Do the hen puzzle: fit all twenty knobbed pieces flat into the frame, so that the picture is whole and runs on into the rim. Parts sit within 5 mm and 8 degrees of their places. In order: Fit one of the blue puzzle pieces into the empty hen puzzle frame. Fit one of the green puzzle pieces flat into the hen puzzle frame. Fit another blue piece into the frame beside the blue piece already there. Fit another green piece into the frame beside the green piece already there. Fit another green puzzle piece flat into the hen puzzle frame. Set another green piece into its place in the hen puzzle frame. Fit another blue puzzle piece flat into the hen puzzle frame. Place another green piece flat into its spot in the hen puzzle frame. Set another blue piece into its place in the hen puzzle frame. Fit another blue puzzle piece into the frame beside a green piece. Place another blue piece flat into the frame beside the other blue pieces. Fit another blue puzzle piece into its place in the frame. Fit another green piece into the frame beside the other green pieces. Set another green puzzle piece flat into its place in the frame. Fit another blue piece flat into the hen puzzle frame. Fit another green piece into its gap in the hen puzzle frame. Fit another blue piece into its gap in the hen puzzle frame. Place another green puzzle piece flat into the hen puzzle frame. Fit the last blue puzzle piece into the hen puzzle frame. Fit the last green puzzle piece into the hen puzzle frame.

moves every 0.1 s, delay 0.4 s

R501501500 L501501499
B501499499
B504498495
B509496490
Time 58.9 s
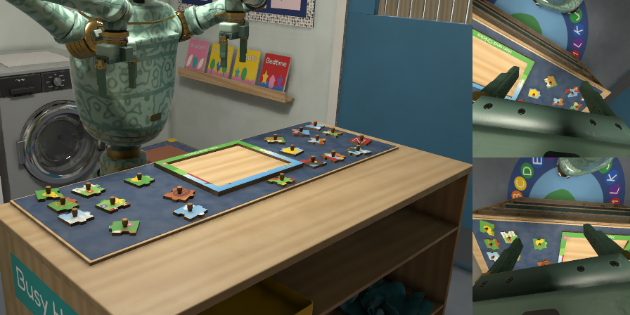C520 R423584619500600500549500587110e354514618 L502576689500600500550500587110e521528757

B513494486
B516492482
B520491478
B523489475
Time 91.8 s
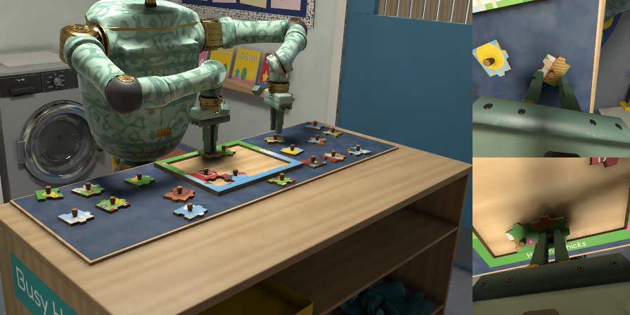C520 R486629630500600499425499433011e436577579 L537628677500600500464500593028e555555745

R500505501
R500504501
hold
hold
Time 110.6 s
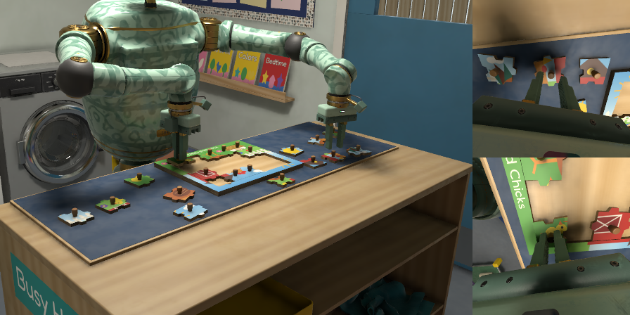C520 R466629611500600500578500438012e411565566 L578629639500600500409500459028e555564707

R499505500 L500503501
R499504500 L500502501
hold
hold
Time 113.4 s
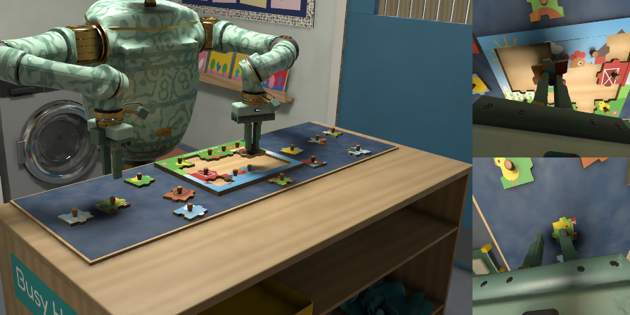C520 R428620548500600500577500437029e360556570 L512621608501600501408501460011e538563675

R487512480 L484515494499500500500
R495513491 L492517498
R499511497 L498514500
R500509499 L499511500
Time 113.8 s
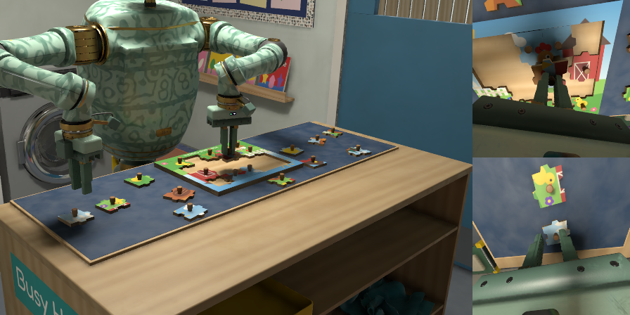C520 R418621529500600500577500436029e359557571 L497623602500600501408500461011e529564666

hold
L500502501
hold
hold
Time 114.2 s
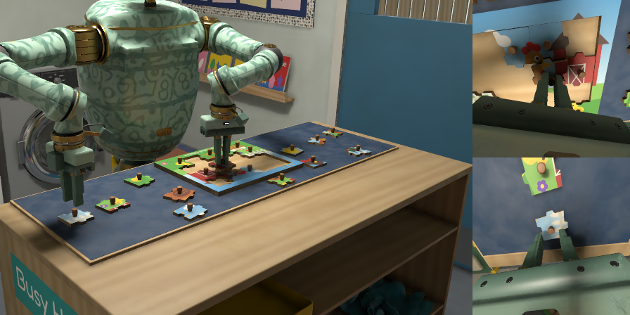C520 R416626527500600500577500436029e360558570 L495629601500600500408500461011e528568665

R501506501 L500502501
R501511501 L500503501
R500514501 L500504501e500506500
R500514501 L500505500
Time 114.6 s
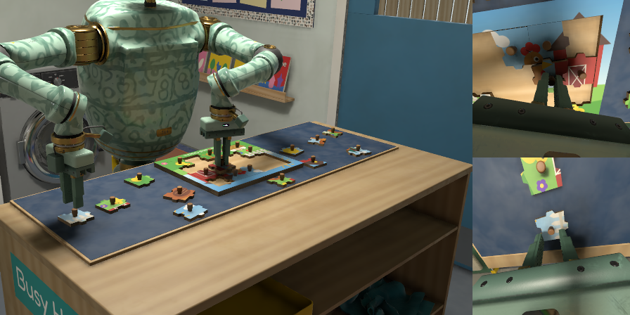C520 R416626526500600499577500436029e360558570 L495629601500600500408500461011e528568665

R500511501e502499499 L500506500
R500506500500500500471 L500505500
R499502500 L500504501
R499502501 L500504501
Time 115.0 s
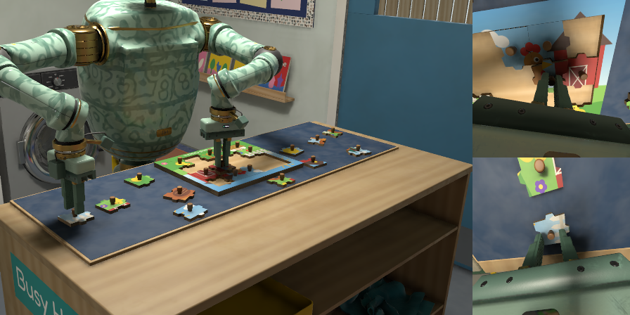C520 R417631527500600499577500436029e361560570 L495631601500600500408500461011e528570666

hold
hold
hold
hold
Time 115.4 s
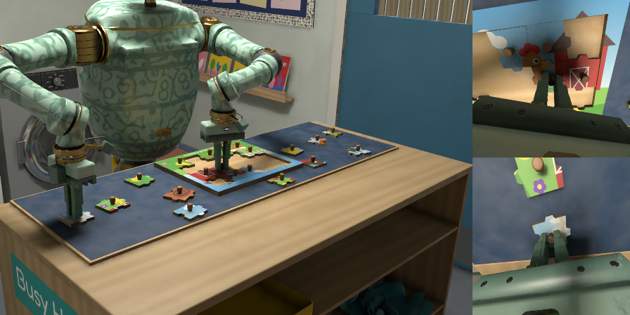C520 R417633527500600499577500436011e361559570 L496632601500600500408500461011e527571666

R500495501 L499501500
R500488501 L499501500500500500517
R502479502500502500500
R506474506500505500500
R516476514500513500500 L500500500
R526483523500521500500 L500498500
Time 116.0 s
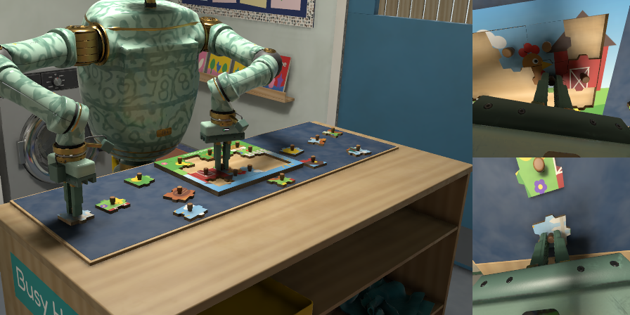C520 R417631527500600499577500436011e361559570 L495632601500600500408500461011e527571666

R537492532500529500500 L500494501
R545498539500536500500 L500489501
R550501543501540500500 L502483503500501500500
R552501545501542499500 L506480506500502500500
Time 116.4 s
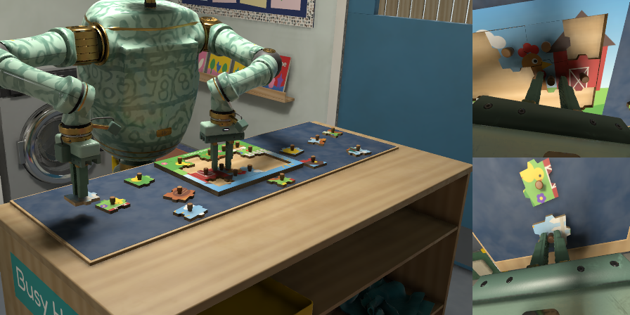C520 R423620533500600499563500423011e361556570 L495632601500600500408500461028e527571665

R552501546500542499500 L515482515500505500500
R551501545500542499500 L525487524500508500500
R552501545500542500500 L537493534500511500500
R552501545500542500500 L545499542501513500500
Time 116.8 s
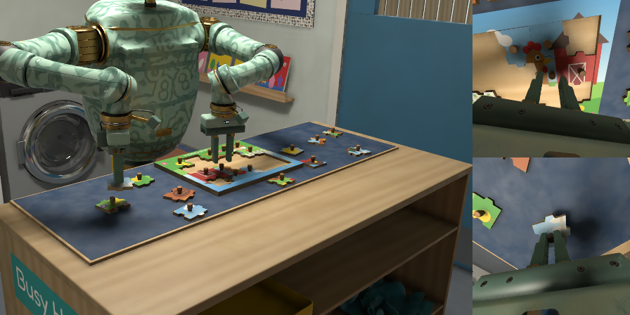C520 R443619551499600500511500401011e373557566 L496625602500600500407500462028e529566666

R551501545500543499500e552509499 L549501547501514500500
R551501545500543499500 L550501548500515500500
R551501545500542499500 L550501548500515500500
R551501545500542500500 L551501548501515500500
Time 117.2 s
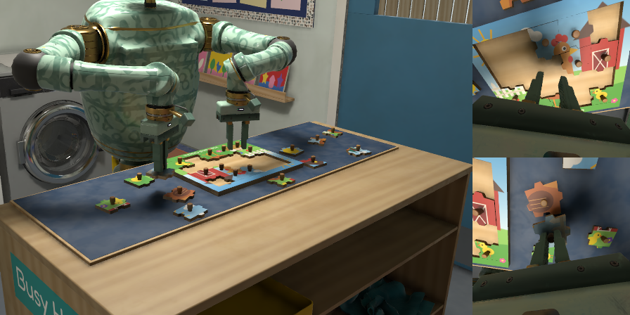C520 R464619571499600499451499413011e393561563 L511621616500600500403500477028e543562681

R550501545500542500500 L551501548501515500500
R550501545500542499500 L551501549501515500500
R551501544500542499500 L551501548501515499500
R551501544500542499500 L550501548501515499500
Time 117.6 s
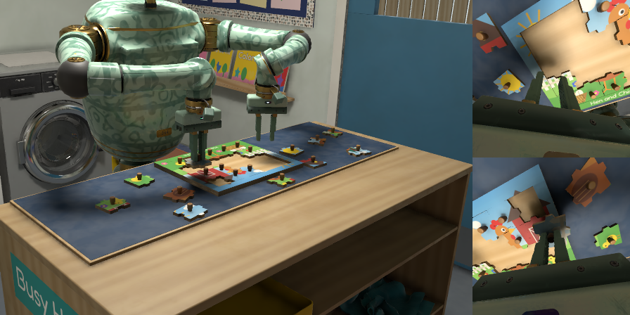C520 R483620589499600500413499452011e411565566 L529621635500600499400500496028e553560700

R550501543499541499500 L549501547500515500500
R547502541499539499500e545501543 L547501544500514500500
R539507535499533499500e536497539 L540505538501512499500
R530511526500526499500e526499533 L530509529501509499500
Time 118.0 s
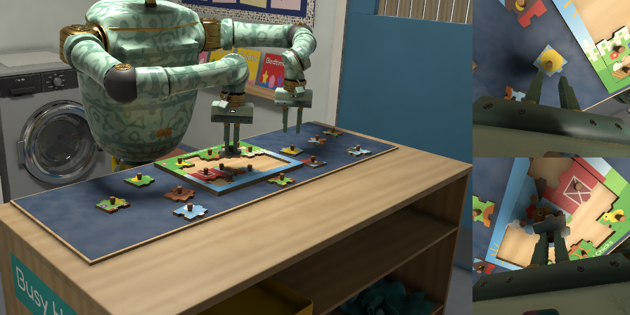C520 R507620612499600500402499520011e441571582 L553621659500600500402500521028e557557731

R519515515500517499500 L519513517501505500500
R510517506500509499500 L509513508500503500500
R503515501e502503503 L503512503
R500510499 L500508501
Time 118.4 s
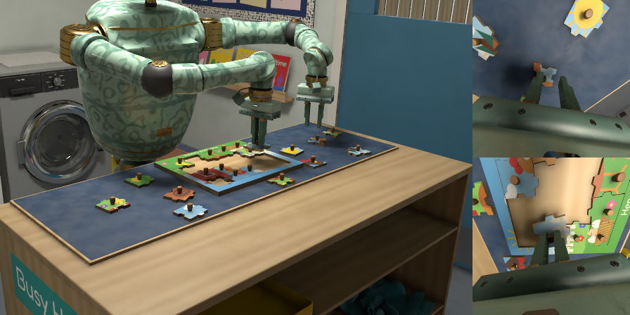C520 R524622628499600500423500564011e457571600 L569623676500600500408500538028e555556746

R499505499 L500505500
hold
L499501500
hold
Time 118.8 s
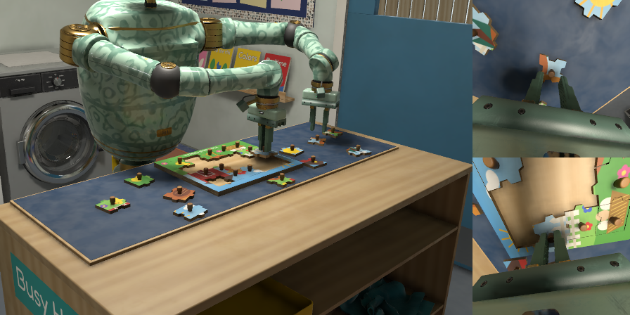C520 R526627630500600500429500570011e459572603 L572627678500600500409500541028e554558747

hold
R500502500 L499505500
R500503499 L499511500
R500504500 L499514500
R500504500 L500514500
R499505501 L500510501
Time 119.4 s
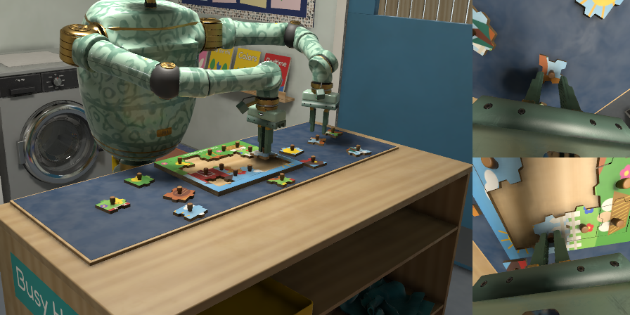C520 R526628630500600500429500570011e459573603 L572628678500600500409500541028e554558747

R499506501 L499506501500500500472
R499505501 L499503500
R499503501
R500502500
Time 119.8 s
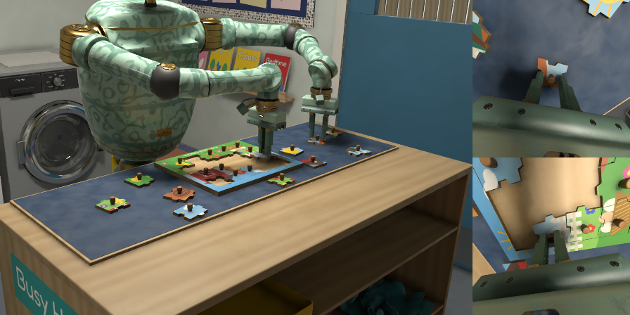C520 R526629630500600500429500570011e459574603 L572633678500600500409500541028e555560746

hold
hold
hold
hold
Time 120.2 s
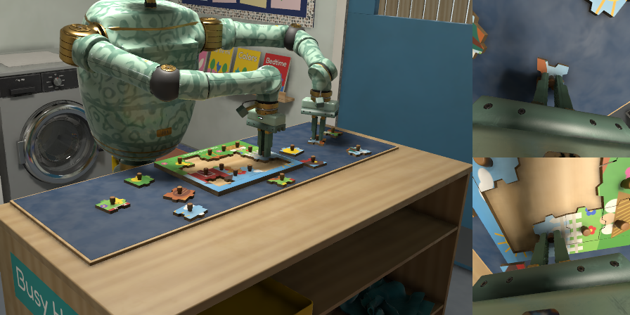C520 R526631630500600500429500570011e459574604 L572634678500600500409500541011e555560746

hold
R499501501
R499501501500500500517
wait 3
L500500501
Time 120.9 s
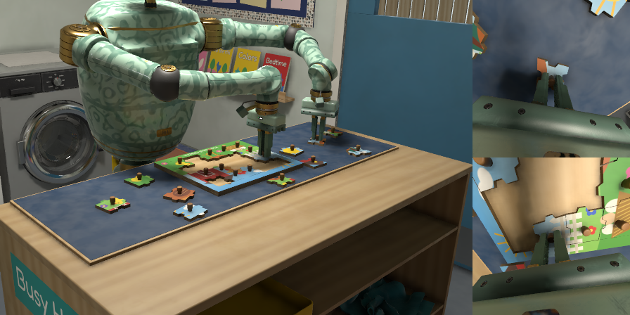C520 R526631630500600500429500570028e459575604 L572634678500600500409500541011e555560746

R500500500 L500495501
R500498500 L499487500
R499494500 L497479498500498500500
R499489500 L494475496500495500500
R498483498 L488478489500487500500
R496479494 L480484482500479500500
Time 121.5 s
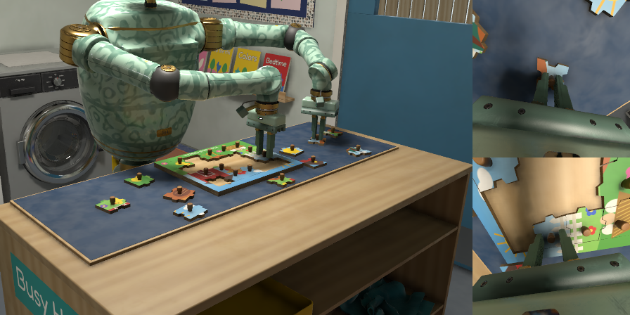C520 R526631630500600500429500570028e459574604 L572632678500600500409500541011e554559747

R490481483 L472492474501470500500
R483487471500499500500 L466498468500463500500
R477494458 L462501465500459500500
R471499450 L461501464500458500500
